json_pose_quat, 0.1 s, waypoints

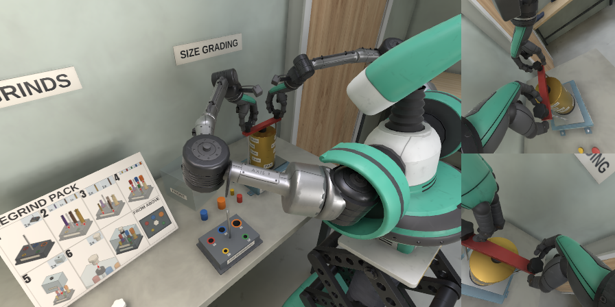R 507 -78 280, 0 -1 -100, 99 -12 0, 43, tips 15 18 124, 24 76 125, 6 76 125, -9 40 66, -22 39 59. L 504 81 285, 1 1 -100, -29 96 1, 43, tips 15 -18 125, 24 -76 126, 6 -76 125, -10 -40 66, -21 -39 59. Base. Camera -101 621 712, 66 -50 -56, -63 -78 -5
{"right": {"position": [0.507, -0.078, 0.280], "rotation": [0.003, 0.749, 0.662, -0.003], "gripper": 0.043, "thumb": [0.015, 0.018, 0.124], "index": [0.024, 0.076, 0.125], "middle": [0.006, 0.076, 0.125], "ring": [-0.009, 0.040, 0.066], "little": [-0.022, 0.039, 0.059]}, "left": {"position": [0.504, 0.081, 0.285], "rotation": [0.003, -0.147, 0.989, 0.005], "gripper": 0.043, "thumb": [0.015, -0.018, 0.125], "index": [0.024, -0.076, 0.126], "middle": [0.006, -0.076, 0.125], "ring": [-0.010, -0.040, 0.066], "little": [-0.021, -0.039, 0.059]}, "base": [0.000, 0.000, 0.000]}

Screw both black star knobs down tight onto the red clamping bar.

{"right": {"rotation": [-0.001, 0.563, 0.826, -0.003], "thumb": [0.015, 0.017, 0.124], "middle": [0.007, 0.075, 0.125]}, "left": {"position": [0.503, 0.081, 0.284], "rotation": [0.005, -0.382, 0.924, 0.003], "thumb": [0.015, -0.017, 0.125], "ring": [-0.010, -0.039, 0.066], "little": [-0.021, -0.039, 0.060]}}
